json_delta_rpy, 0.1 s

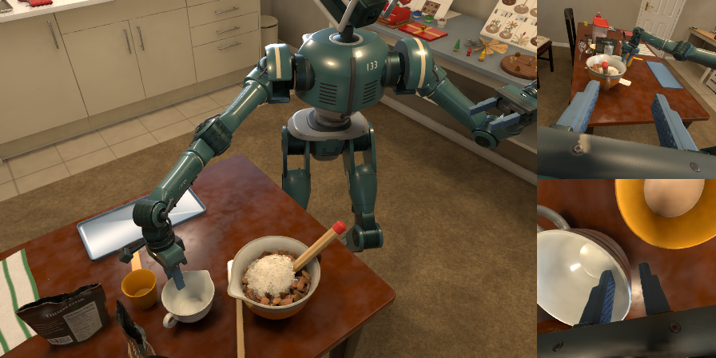R 599 -517 62, 17 14 -97, -76 -61 -22, 28. L 432 247 389, 25 -95 -17, -97 -25 0, 60. Base. Camera 1240 -327 922, -76 5 -65, 8 100 -1

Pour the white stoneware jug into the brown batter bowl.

{"right": {"position": {"x": -0.3, "y": -0.3, "z": 0.8}}}
